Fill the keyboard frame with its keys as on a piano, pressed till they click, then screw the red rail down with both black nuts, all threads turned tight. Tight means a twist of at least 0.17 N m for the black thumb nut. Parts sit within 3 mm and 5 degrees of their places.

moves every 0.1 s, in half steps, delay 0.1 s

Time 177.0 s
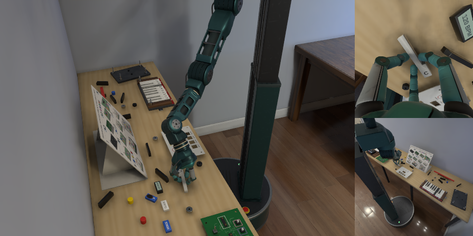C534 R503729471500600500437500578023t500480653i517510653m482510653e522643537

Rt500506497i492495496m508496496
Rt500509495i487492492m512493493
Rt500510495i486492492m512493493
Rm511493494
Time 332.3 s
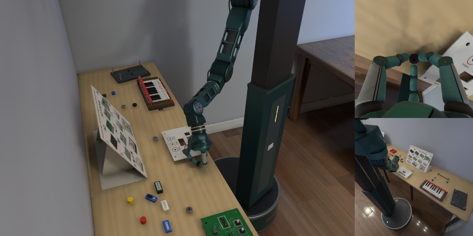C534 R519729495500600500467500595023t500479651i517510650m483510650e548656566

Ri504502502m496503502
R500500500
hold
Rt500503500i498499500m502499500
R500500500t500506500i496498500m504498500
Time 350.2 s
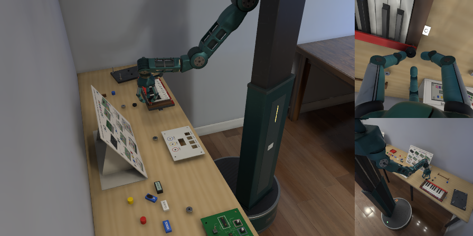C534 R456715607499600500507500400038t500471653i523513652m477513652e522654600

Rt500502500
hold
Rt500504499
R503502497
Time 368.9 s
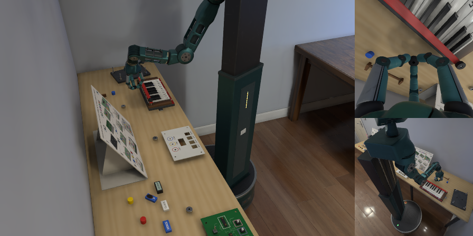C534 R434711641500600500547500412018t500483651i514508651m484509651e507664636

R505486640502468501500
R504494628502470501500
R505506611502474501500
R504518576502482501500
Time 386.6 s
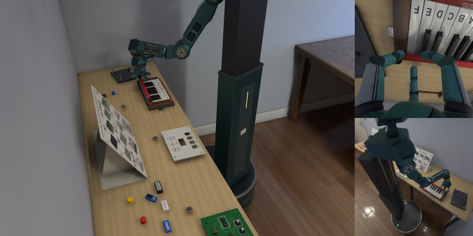C534 R439716672501600500494500400040t500469654i523513653m477513652e503662647

R457498505t500504499
R467500516
R481500524t500498501
R494498529t500496501
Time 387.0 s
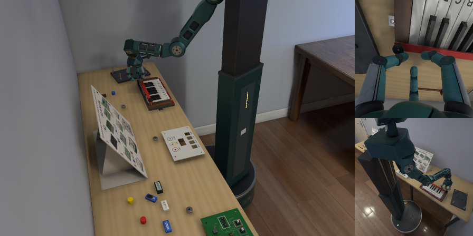C534 R432716671501600500494500400033t500478651i523513653m477513652e497658647

R509498529t500495502
R520500524t500493502
R529504516t500491503
R533506509t500491503
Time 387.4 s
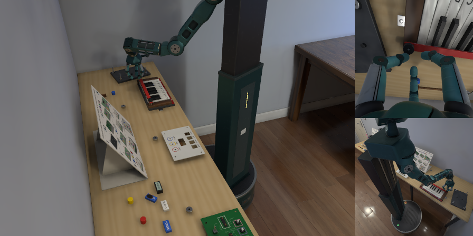C534 R431715676499600500495500400033t500479651i523513653m477513652e496658650

Rt500494502
R515508498
hold
hold
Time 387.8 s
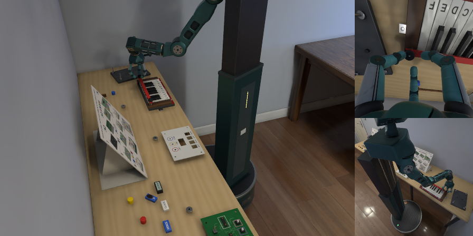C534 R435715678499600501494500400038t500470653i523513653m477513652e499659650

Rt500500501
R509508496t500501500
R520508495t500502500
R528510489
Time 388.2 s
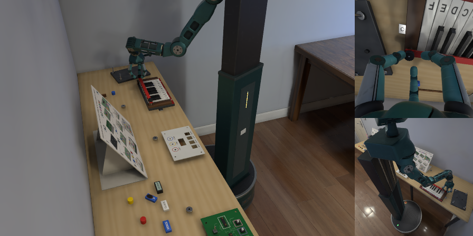C534 R435715678499600501494501400039t500470653i523513653m477513652e500660650

R526510480t500503500
R516506471t500505499
R500502469
R485500473t500505498
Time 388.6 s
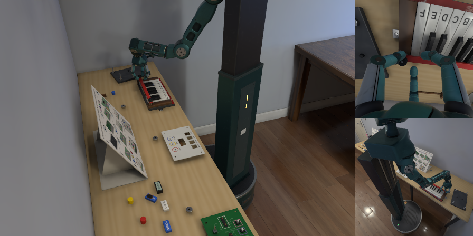C534 R440716675500600500494500400038t500470654i523513653m477513652e504662648

R473500484
R468500497
R466498509
R475502516t500497501
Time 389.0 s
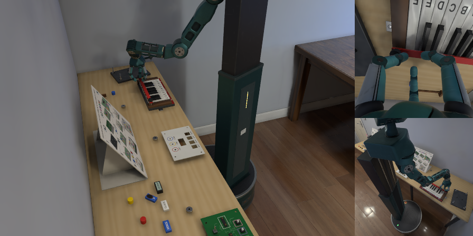C534 R436716671500600500494500400034t500477651i523513653m477513652e500660647

R483502524
R494500529t500493503
R506500531t500491503
R520500526t500490504
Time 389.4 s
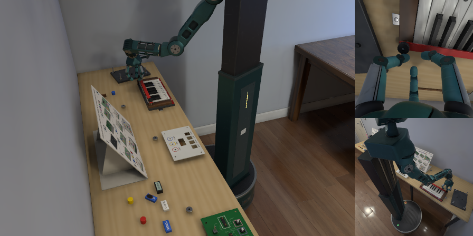C534 R431717674500600500494500400032t500480650i523513653m477513652e496657649

R532502519t500488504
R540504511t500488504
R547508503t500489503
R544512491t500492502
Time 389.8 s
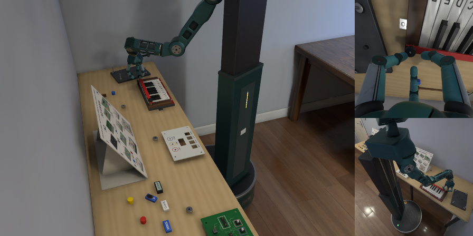C534 R433715678498600501495501400036t500474652i523513653m477513652e499659650

R534514480
R513508475
R498502470t500505499
R484500475t500507499
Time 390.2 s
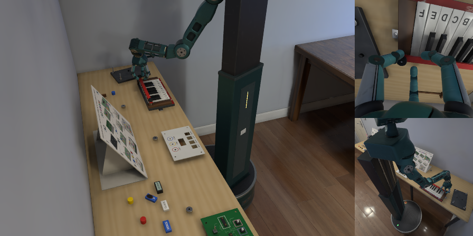C534 R440717674500600500494500400041t500466654i523513653m477513652e504662648

R475498485t500509498
R464498494t500510498
R454498500t500511497
R448496507t500511497
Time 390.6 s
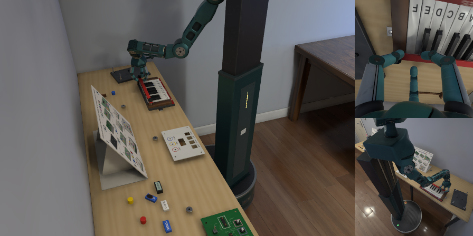C534 R439717672502600500492500400040t500467654i523513653m477513652e501660647

R446496514t500511496
R446496523
R451494526t500507497
R460494524
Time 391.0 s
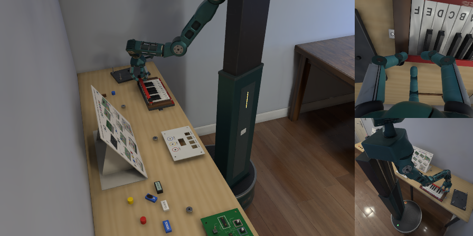C534 R439717674505600500490500401034t500477651i523513653m477513652e498658649

R468492520t500499500
R474490520502490509500t500495502
R472490526502488507500t500492503
R471492529502480507500t500488504
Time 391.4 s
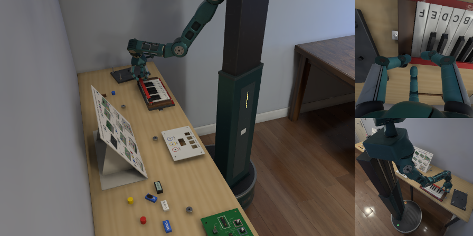C534 R439718676503600499492500400029t500485648i523513653m477513652e500660649

R473492532500464506500t500484506
R469492529500448506500t500481506
R482502514499430502500t500489503
R498506501500422500500t500499500
